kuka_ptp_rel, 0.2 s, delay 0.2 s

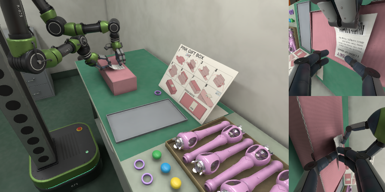R joints -45 -15 105 -14 -77 49, 439 -26 128, 86 -3 -51, 51 -3 86, 0, tips 0 -6 143, 12 7 145, -12 6 145. L joints -24 15 80 -5 -98 -67, 522 -42 130, 0 -57 -82, 0 82 -57, 39, tips 0 28 145, 12 -28 147, -12 -28 147. Torso joints 708. Base. Camera 137 -1061 628, 39 71 -58, 87 -48 0

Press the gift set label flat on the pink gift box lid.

L: PTP_REL {A1 0.01, A2 0.04, A3 -0.06, A4 0.00, A5 0.01, A6 0.00}
L: GRIP(41.1)
L: SET_thumb({thumb_x 0.0, thumb_y 1.7, thumb_z 0.6})
